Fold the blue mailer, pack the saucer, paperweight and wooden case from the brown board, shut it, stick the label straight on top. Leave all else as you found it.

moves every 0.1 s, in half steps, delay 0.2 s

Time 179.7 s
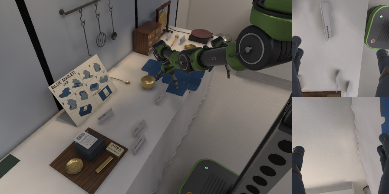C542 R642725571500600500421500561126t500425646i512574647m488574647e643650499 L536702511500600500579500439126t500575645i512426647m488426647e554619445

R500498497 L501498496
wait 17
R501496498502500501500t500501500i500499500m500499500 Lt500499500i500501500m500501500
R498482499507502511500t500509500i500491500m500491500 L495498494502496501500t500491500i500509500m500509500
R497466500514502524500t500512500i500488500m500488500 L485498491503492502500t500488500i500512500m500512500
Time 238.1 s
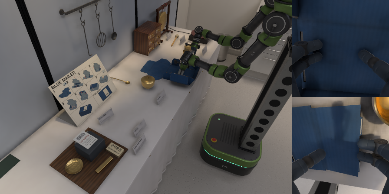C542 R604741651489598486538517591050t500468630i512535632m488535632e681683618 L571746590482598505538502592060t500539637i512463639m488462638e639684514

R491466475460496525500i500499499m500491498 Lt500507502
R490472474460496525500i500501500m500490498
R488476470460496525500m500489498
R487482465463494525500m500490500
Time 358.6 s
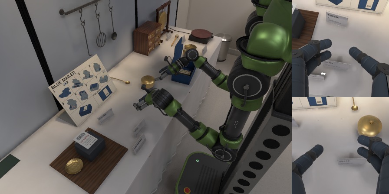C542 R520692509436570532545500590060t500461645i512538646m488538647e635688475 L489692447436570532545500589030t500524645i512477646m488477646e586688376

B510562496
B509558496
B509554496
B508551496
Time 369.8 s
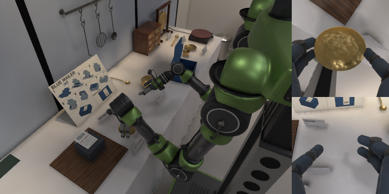C542 R503691485437570533546500589060t500461645i512538646m488538647e619688451 L483695416500600500504500600081t500549645i512452646m488451646e546687365

B490438505
B490435505
B490432505
B490429505
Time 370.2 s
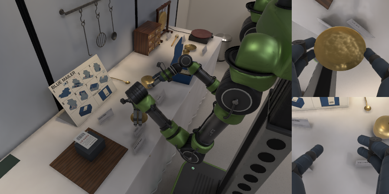C542 R515692502436570532545500589060t500461645i512538646m488538647e630688467 L495695433500600500503500600081t500549645i512452646m488451646e558687380

B489428505
B489427505
B489425506
B489424506
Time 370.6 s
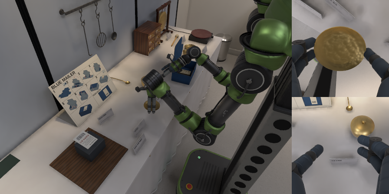C542 R531692525436570531544500590060t500461645i512538646m488538647e646688492 L512695456500600500501500600081t500549645i512452646m488451646e575687404

B489425506
B489425505
B489426505
B489427505
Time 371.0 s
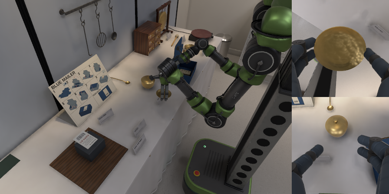C542 R547692550435570530542500591060t500461645i512538646m488538647e663688519 L530695481500600500499500600081t500549645i512452646m488451646e594687430

B489429506
B489430505
B490432505
B491435505
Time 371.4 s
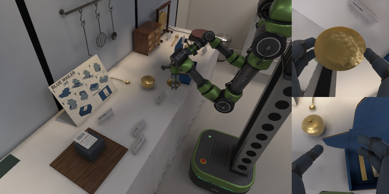C542 R565692578435570529540500591060t500461645i512538646m488538647e683688552 L549695508500600500498500600081t500549645i512452646m488451646e616687462

B491439505
B491442504
B492446504
B493450504
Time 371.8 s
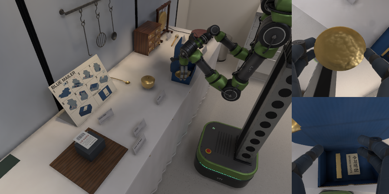C542 R577692598434570528539500592060t500461645i512538646m488538647e693688570 L562695527500600499496501600081t500549645i512452646m488451646e627687479

B493454503
B493459503
B494464503
B495469502
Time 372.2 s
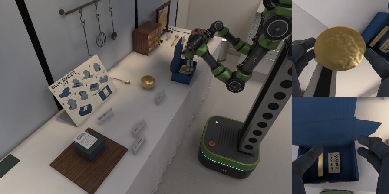C542 R587692615434570527538500592060t500461645i512538646m488538647e704688589 L573695545500600500495500600081t500549645i512452646m488451646e639687497

B496474502
B497480502
B498485501
B499490500
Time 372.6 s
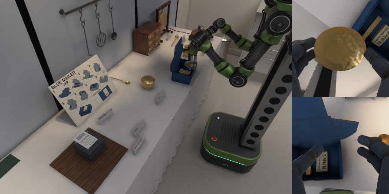C542 R594692627434570527537500593060t500461645i512538646m488538647e712688602 L581695557500600499495501600081t500549645i512452646m488451646e647687510

hold
hold
hold
hold
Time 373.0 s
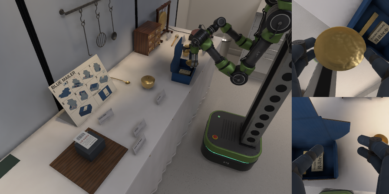C542 R596692630434570526537500593060t500461645i512538646m488538647e713688605 L582695560500600499494501600081t500549645i512452646m488451646e648687512

hold
hold
R508494503508494499500 L505504514
R510490503520486497500t500505500i500496500m500496500 L505512529
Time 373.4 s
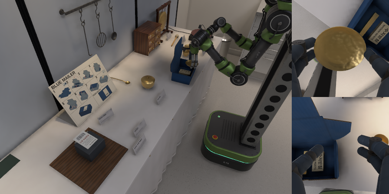C542 R596692629434570527537500593060t500461645i512538646m488538647e713688604 L582695559500600500494500600081t500549645i512452646m488451646e648687512

R515486504530478498500t500502500i500498500m500498500 L509526557
R519484505534474496500t500507500i500495500m500495500 L510536581
R521482506536474495500t500500501i500500501m500499500 L514544599500502500500
R522482507536474495500t500499500i500501500m500501500 L515548608
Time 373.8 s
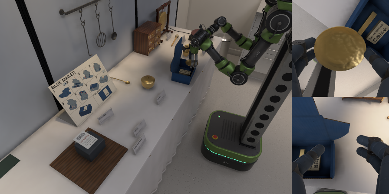C542 R597690630433568528532492595055t500463645i512536646m488536647e713688605 L583697563500600500494500600081t500549645i512452646m488451646e649687513

R521482506538472497500 L516550611502502501500
R521482506536472495500m500501500 L516550611
R521482506536472495500 L516550606
R521482506536472495500 L514550599
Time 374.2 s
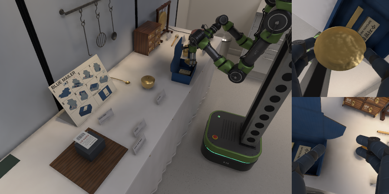C542 R600688632429563532516471594054t500464645i512536647m488535647e713688604 L584705581500600499495501600081t500549645i512452646m488451646e648686518

R521482506536472495500 L511556577
R521482506536474495500 L507564553502502501500
R519484505535476497500 L505578526
R518486503531478496500 L504586511
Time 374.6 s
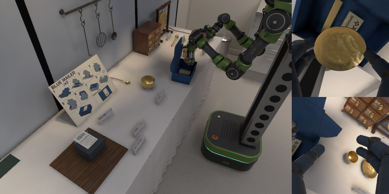C542 R603685633425558533500451587055t500463645i512536646m488536647e714688604 L586714598500600499496501600081t500549645i512452646m488451646e646684524

R512490501522484497500 L502590501
L501586498
L501570498
L502552497
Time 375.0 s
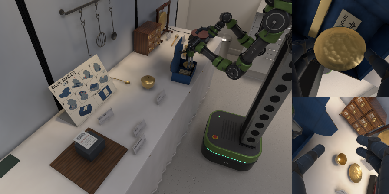C542 R606682634422553533488436576055t500463645i512536646m488536647e715688604 L587727601500600499497501600081t500549645i512452646m488451646e647685523

L501536498
L501526498
L501514498
hold
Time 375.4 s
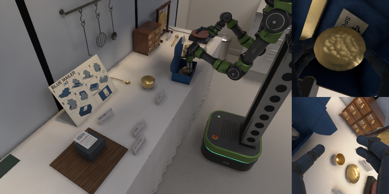C542 R606682634422553533487435575055t500463645i512536646m488536647e715688604 L587738601500600499496500600081t500549645i512452646m488451646e648685522

hold
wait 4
L500498497
hold
hold
